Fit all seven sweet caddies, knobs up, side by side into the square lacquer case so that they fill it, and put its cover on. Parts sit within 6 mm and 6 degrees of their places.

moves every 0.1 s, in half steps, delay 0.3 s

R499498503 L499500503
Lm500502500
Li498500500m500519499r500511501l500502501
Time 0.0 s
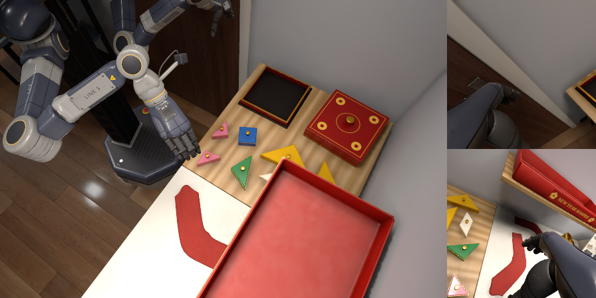C564 R464670345503600502559500419096t515488623i521606624m504606625r487607622l472604602e380643331 L489691475500600500443499418096t515512623i521394624m504394625r487393622l472396602e409683444

Li496500500m500544485r500542494l502524507
R497498504 Li495500500m502556462r502564467l506554496
Li496500500m502543456r503553447l507562468
Lm502519467r502525453l504539454
Lr501504475l502513464
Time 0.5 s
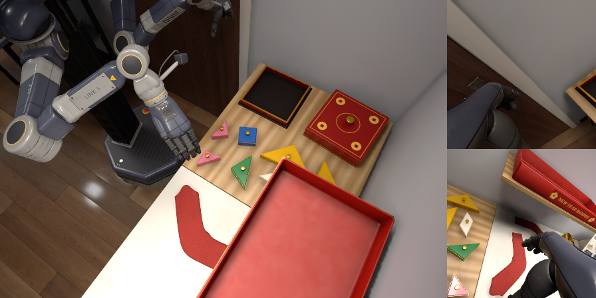C564 R464670345503600502559500419096t515488623i521606624m504606625r487607622l472604602e381643331 L489691475500600500443500418087t515512623i518395624m504426618r487420621l473409608e409683444

Lm500501493
Lm500500496r500500498
R499502503 L497502504r500500498l501500498
R499512503e502514499 L497512504e502514499
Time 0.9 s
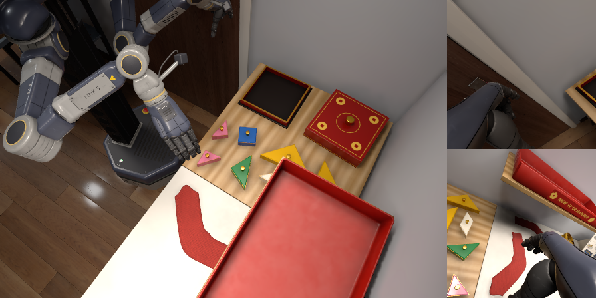C564 R464670346503600502559500419096t515488623i521606624m504606625r487607622l472604602e380643331 L489691475500600500443500418072t515512623i515395624m506456578r490460568l478461564e409683444

R497526504e502530499 L499526503l500500498e502528499
R499538503e500540500 L498540501l500500498e500538500
R499548503e500546500 L498548501e497544504
R498548501e500546500 L499548503e499546503
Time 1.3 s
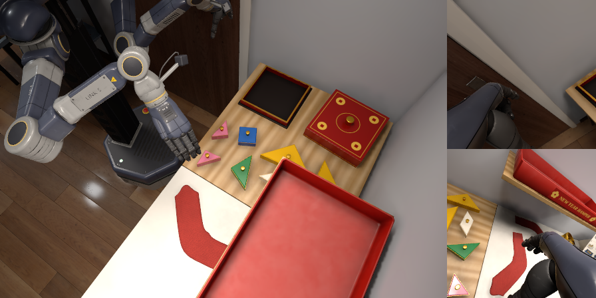C564 R464673346503600502559500419096t515488623i521606624m504606625r487607622l472604602e380644331 L489693475500600500443500418072t515512623i515395624m506456575r490460566l479461562e409684444

R498542501e500544500 L499544503l500500499e501544502
R497538504e503542501 L499542503e500540500
R497534504e503538501 L499536503e502536499
R499534503e503538501 L499536503e502536499
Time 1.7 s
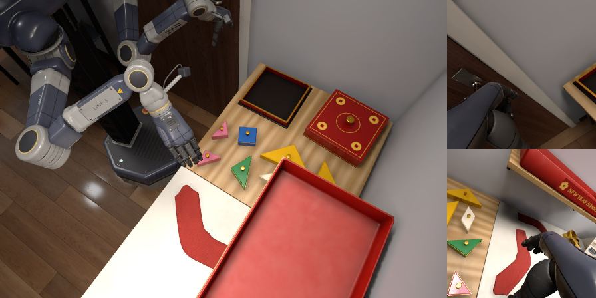C564 R464683345503600502559500419096t515488623i521606624m504606625r487607622l472604602e380654331 L489704475500600500443500418072t515512623i515395624m506456575r490460566l479461560e409694444

R499536503e503538501 L497536504e502538499
R499536503e503540501 L496536502e502538499
R499536503e502540499 L498536501e502538499
R499538503e500540500 L499538503e502540499
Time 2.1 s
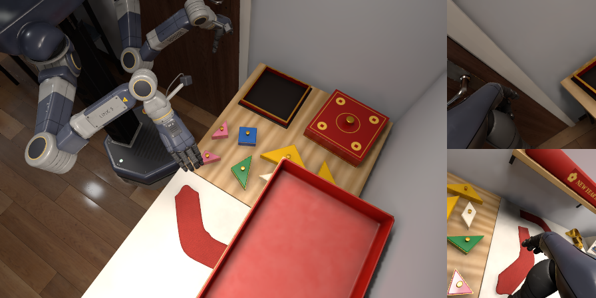C564 R464692346503600502559500419096t515488623i521606624m504606625r487607622l472604602e380662331 L489712475500600500443500418072t515512623i515395624m506456575r490460566l478461560e409702445

R499538503e500540500 L499540503e502540499
R496532502e502538499 L499534503e504536498
R497522504e503528501 L499522503e506528494
R499508503 L499510503
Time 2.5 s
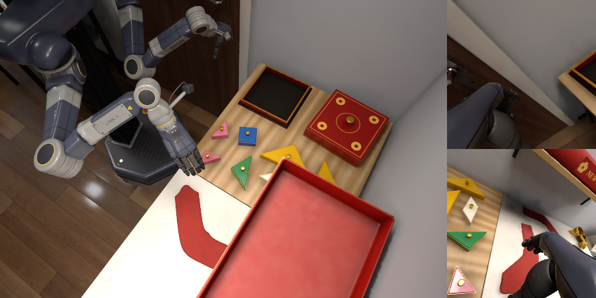C564 R464700346503600502559500419096t515488623i521606624m504606625r487607622l472604602e380671331 L489721475500600500443500418072t515512623i515395624m506456575r490460566l478461560e409711444

hold
hold
hold
hold
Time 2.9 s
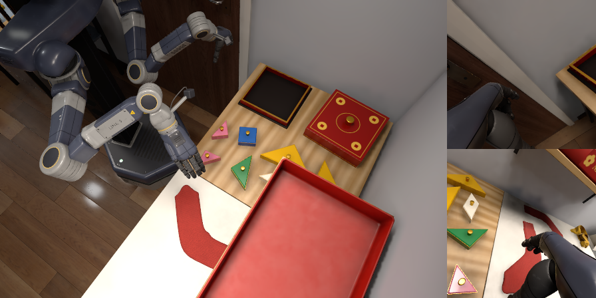C564 R464704345503600502559500419096t515488623i521606624m504606625r487607622l472604602e381677331 L489725475500600500443500418072t515512623i515395624m506456575r490460566l478461560e410717444

R488508486507498492500 Lt500496501i500509501
R478516467515496481500 Lt500488502i500517502
R470520457519494476500 Lt500489501i500516501
R470520457521494475500 Lt500487500i500513500
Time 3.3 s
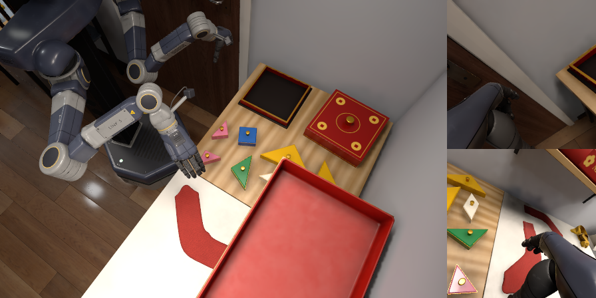C564 R464704346503600502559500419096t515488623i521606624m504606625r487607622l472604602e381677331 L489725475500600500443500418072t515512623i515395624m506456575r490460566l478461560e410717444

R473520458520494474500 Lt500490500i500511500
R475520457518494475500e428566527 Lt500489500i500512500
R472520456519494476500e437562531 L499500503t500487500i500512500
R472520456521494475500e449562536 Lt500489500i500512500
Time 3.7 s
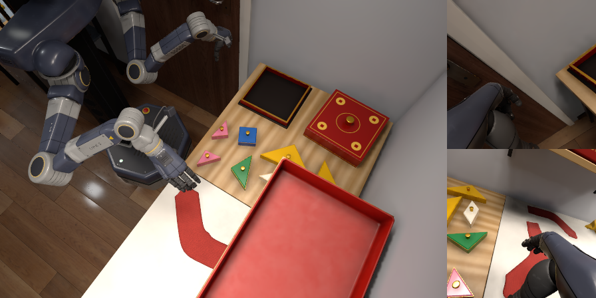C564 R459709336520596518563501422096t515488623i521606624m504606625r487607622l472604602e364690331 L489725475500600500443500418048t515498624i515414625m506456575r490460566l478461560e409717444

R474520459519494476500e461558537 Lt500490500i500507500
R477516465516496478500e472546533 Lt500491500i500505500
R485510481509498486500 Lt500491500i500504500
Lt500497499i500507499m500500499r500499500
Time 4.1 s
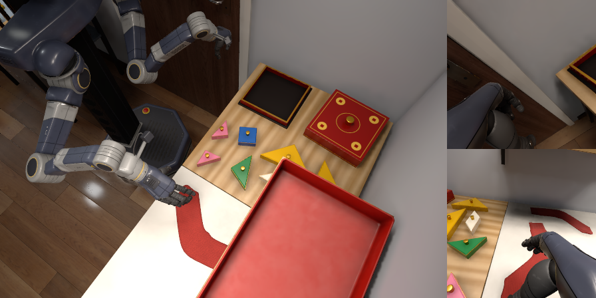C564 R455713328534588532566501425096t515488623i521606624m504606625r487607622l472604602e350704338 L489725475500600500443499418029t515486625i516427625m506456575r490460566l478461560e410717444

Lt501484496i502520494m500500497r500499498l501499498
Lt500497499i500503499m500501500r500499500l501500500
Lt501484496i502512496m500500499r500500499l500500499
Lt499505502i498488503m500500502r500500501l500500501
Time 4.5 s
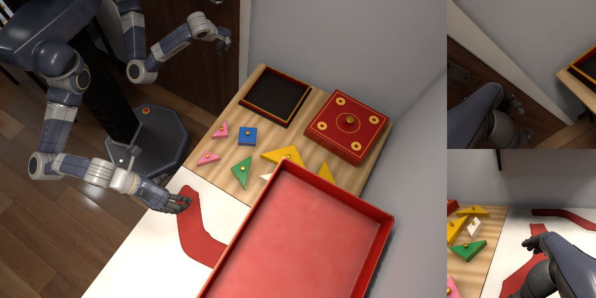C564 R452715323542582539568500427096t515488623i521606624m504606625r487607622l472604602e346711343 L489725475500600500443500418015t515476624i516435625m506456574r490460566l478461560e409717444

L497498504
R498496505 Li498489503m500500501r500500501
hold
hold
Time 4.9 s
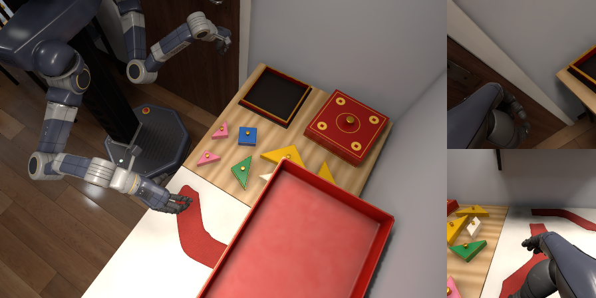C564 R452715323542582539568500427096t515488623i521606624m504606625r487607622l472604602e346711342 L489725475500600500443500418000t516465622i517444622m506456573r490460565l479461559e409717444

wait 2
L503494494498500496500
L510486481495502491500e503502501
L519478463493502483500e505506504
L525468448491504478500e507506505
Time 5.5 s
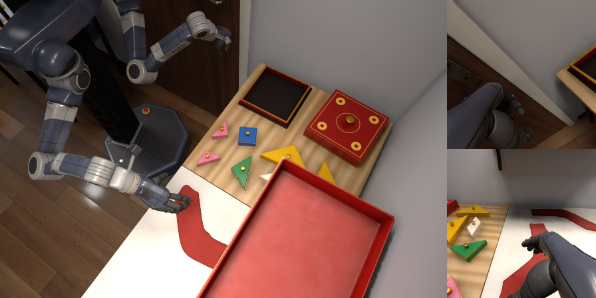C564 R452715323542582539568500427096t515488623i521606624m504606625r487607622l472604602e346711342 L489725475500600500443500418013t515473624i515434625m506456574r490460566l479461560e409717444

L527458431487506475500e510506506
L527452418483506473500e513506507
L521448403481508469500e511508508
L513444389479510468500e511508508
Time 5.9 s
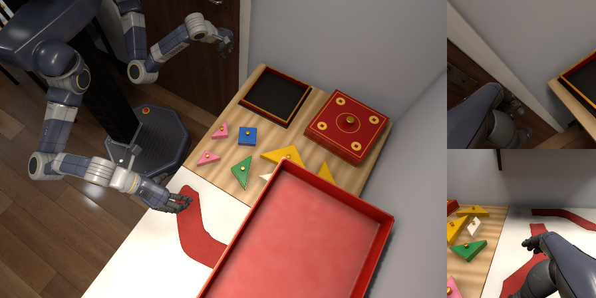C564 R452715323542582539568500427096t515488623i521606624m504606625r487607622l472604602e346711342 L493720467511599495441502419013t515473624i515434625m506456574r490460566l479461560e410718444

L502444379476512467500e514508509
L489448372475514470500e515510510
L475454368474516473500e516508512
L462464369474518477500e516508512
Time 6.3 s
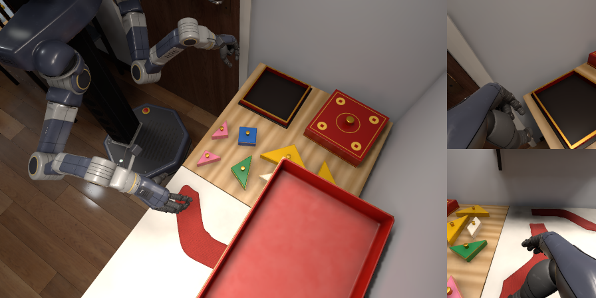C564 R452715323542582539568500427096t515488623i521606624m504606625r487607622l472604602e346711342 L499710448529594484438506422013t515473624i515434625m506456574r490460566l479461560e413719446

L449478373476518481500e517508511
L441492380478516484500e517508511
L436504392481516490500e517506511
L433516404483516493500e516506509
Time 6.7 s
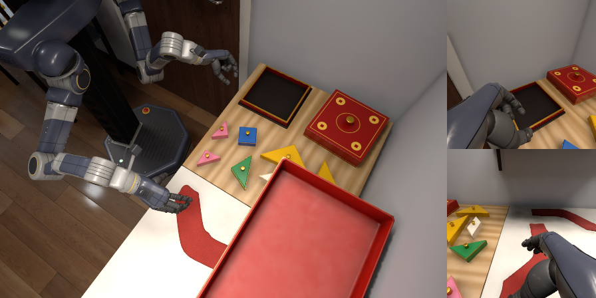C564 R452715323542582539568500427096t515488623i521606624m504606625r487607622l472604602e346711342 L496698415547580462430506428013t515473624i515434625m506456574r490460566l479461560e416721448

L434526418486514494500e515506510
L437532432489510497500e514504509
L444536446491508500500e513502507
L453536459493508499500e511502508
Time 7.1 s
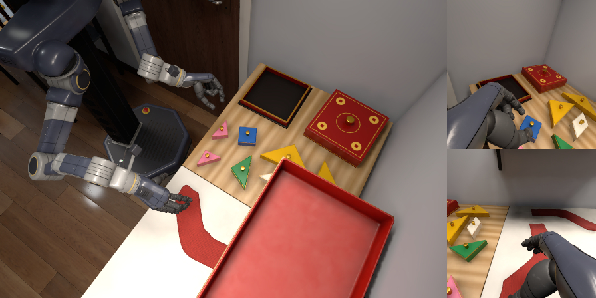C564 R452715323542582539568500427096t515488623i521606624m504606625r487607622l472604602e346711342 L485698392549570448424504435013t515473624i515434625m506456574r490460566l479461560e420722451

L462532471496506500500e508502507
L469526480496504502500e506500503
L478518489e505500502
L488508495
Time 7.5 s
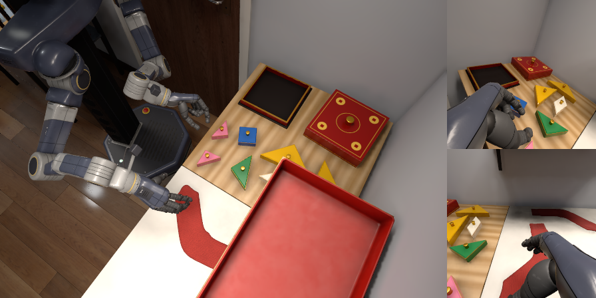C564 R452715323542582539568500427096t515488623i521606624m504606625r487607622l472604602e346711342 L471706376546564439420502441013t515473624i515434625m506456574r490460566l479461560e422723452

hold
hold
hold
hold
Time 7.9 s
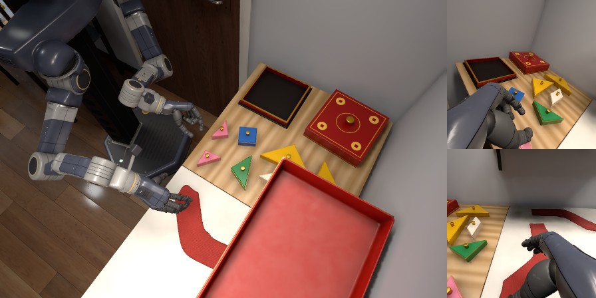C564 R452715323542582539568500427096t515488623i521606624m504606625r487607622l472604602e346711342 L466711372545564437419500442013t515473624i515434625m506456574r490460566l479461560e423723453

L501522502
L504548498499500498500
L505570497
L507580496497500499500
L508570494
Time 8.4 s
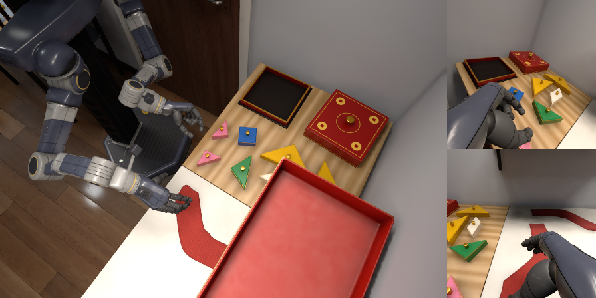C564 R452715323542582539568500427096t515488623i521606624m504606625r487607622l472604602e346711342 L466713372545564437419500442013t515473624i515434625m506456574r490460566l479461560e423724453

L508548494
L505524497
hold
hold
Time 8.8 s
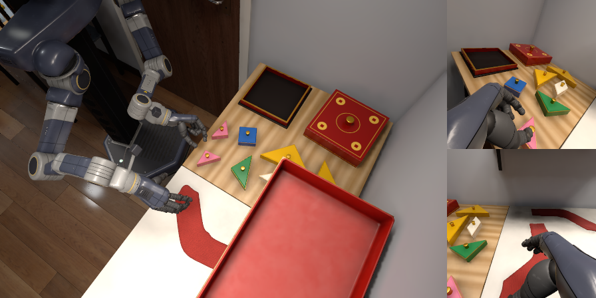C564 R452715323542582539568500427096t515488623i521606624m504606625r487607622l472604602e346711342 L468727371545563437419500442013t515473624i515434625m506456574r490460566l479461560e421729458

hold
hold
L505514493
L513530482
L514532479
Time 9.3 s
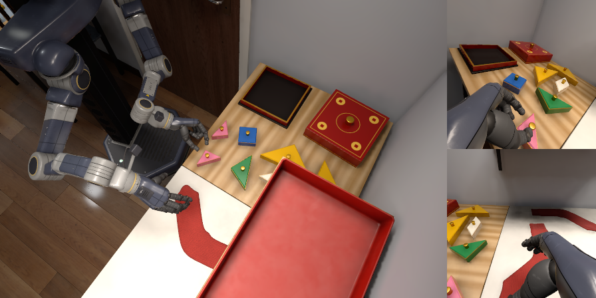C564 R452715323542582539568500427096t515488623i521606624m504606625r487607622l472604602e346711342 L469732370545563436419500442013t515473624i515434625m506456574r490460566l479461560e421730459

L510524485
L508518489
L505516493
L503508496
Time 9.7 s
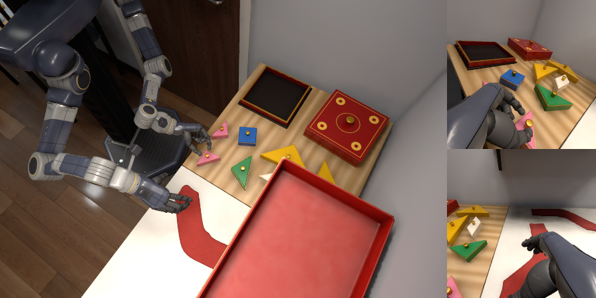C564 R452715323542582539568500427096t515488623i521606624m504606625r487607622l472604602e346711342 L471737367545563437419500442013t515473624i515434625m506456574r490460566l479461560e421729457

hold
hold
Lt500495500i500504500
Lt500494500i500505500
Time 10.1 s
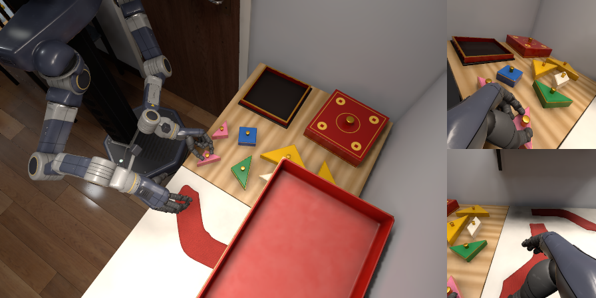C564 R452715323542582539568500427096t515488623i521606624m504606625r487607622l472604602e346711342 L473741365545563437419500442013t515473624i515434625m506456574r490460566l479461560e421728456

Li500505500
Lt500495500i500505500
Lt500496500i500505500
Lt500498500
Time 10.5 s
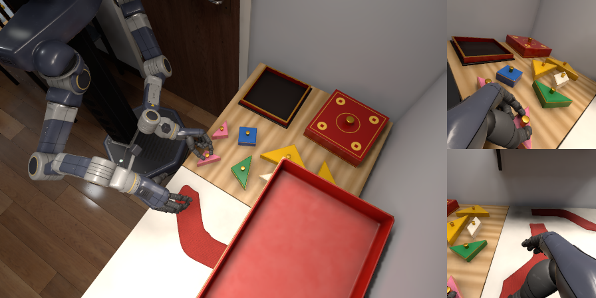C564 R452715323542582539568500427096t515488623i521606624m504606625r487607622l472604602e346711342 L473741364545563436419500442007t515469624i515437625m506457574r490460566l479461560e421728456

Lt501496498i501505498m500500499r500500499l500500499
Lm500500497r500500497l500500498
L499496503t501493498i501506498l500500497
L499476503m500500497r500500497
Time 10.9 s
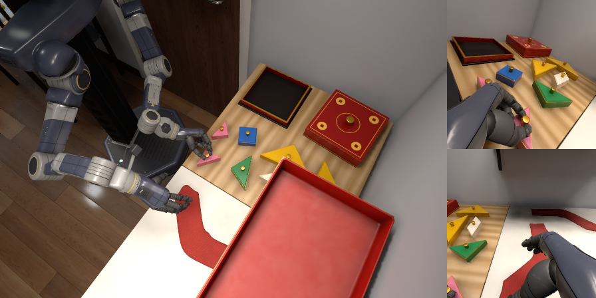C564 R452715323542582539568500427096t515488623i521606624m504606625r487607622l472604602e346711342 L473741364545563436419500442004t515467625i515440626m506456574r490460566l479461560e421728456

L502450504500502500500m500500497r500499498l501499498
L513428511500506500500
L531422524500510500500
L556440541500518500500
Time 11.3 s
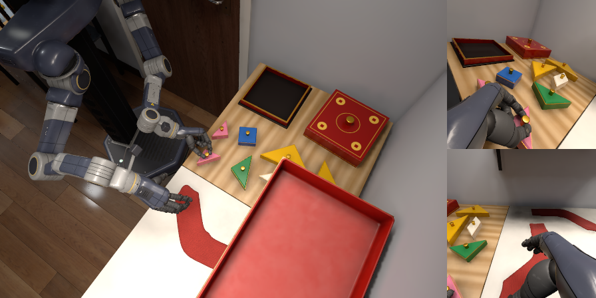C564 R452715323542582539568500427096t515488623i521606624m504606625r487607622l472604602e346711342 L473737364545563436418500442003t515467624i516441625m506456571r490460563l478461557e421727456

L574466554500526500500i501506499m500500498r500500498l500500499e542524554
L584486560500530500500
L584494560500530500500l500500499
L584498560500530500500l500500499
